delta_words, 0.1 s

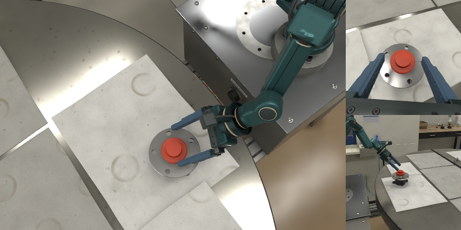R -21 747 189, -71 69 -12, -17 0 99, 73. Camera 879, -5 94 33, 100 5 0

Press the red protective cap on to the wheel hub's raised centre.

R right 28 up 43 away 5 tipaway 0 open 7
